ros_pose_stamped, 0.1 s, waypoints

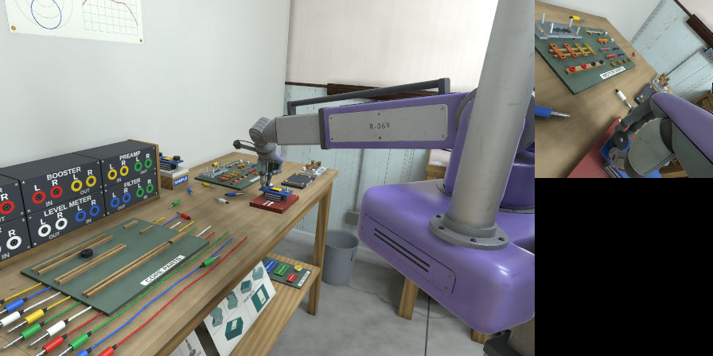R 730 130 67, 0 0 -100, 80 -60 0, 21, tips 15 30 122, 24 67 123, 6 65 123, -8 31 78, -18 32 70. Base. Camera -312 568 466, 87 -37 -32, -38 -92 5
pose: {position: {x: 0.7305, y: 0.1302, z: 0.0665}, orientation: {x: 0.894, y: 0.448, z: -0.003, w: 0.001}}
gripper: {position: 0.0208}
thumb: {thumb_x: 0.0153, thumb_y: 0.0300, thumb_z: 0.1221}
index: {index_x: 0.0240, index_y: 0.0665, index_z: 0.1231}
middle: {middle_x: 0.0064, middle_y: 0.0651, middle_z: 0.1233}
ring: {ring_x: -0.0084, ring_y: 0.0313, ring_z: 0.0777}
little: {little_x: -0.0181, little_y: 0.0317, little_z: 0.0700}
base: {forward: 0.0000, left: 0.0000, turn_left: 0.000}

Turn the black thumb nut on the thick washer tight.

pose: {position: {x: 0.7307, y: 0.1297, z: 0.0647}, orientation: {x: 0.853, y: 0.522, z: 0.000, w: 0.000}}
gripper: {position: 0.0043}
thumb: {thumb_x: 0.0152, thumb_y: 0.0343, thumb_z: 0.1221}
index: {index_x: 0.0239, index_y: 0.0630, index_z: 0.1229}
middle: {middle_x: 0.0064, middle_y: 0.0636, middle_z: 0.1224}
ring: {ring_x: -0.0085, ring_y: 0.0313, ring_z: 0.0775}
little: {little_x: -0.0179, little_y: 0.0321, little_z: 0.0710}
base: {forward: -0.0001, left: 0.0005, turn_left: 0.000}
